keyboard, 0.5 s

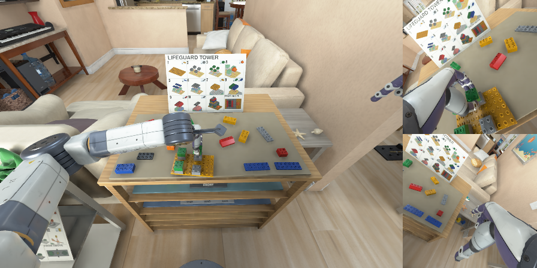R 421 192 260, 0 100 0, 0 0 100, 72, tips 15 -12 123, 15 105 124, 6 44 74, -10 40 66, -21 39 60. L -13 441 368, 12 99 0, -5 0 -100, 28, tips 15 -24 124, 23 -67 126, 6 -68 125, -10 -42 58, -22 -41 52. Base. Head 0 45. Camera 520, 0 71 71, 100 0 0

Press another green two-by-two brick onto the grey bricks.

R> x1 L> a1 f14 l1 x15
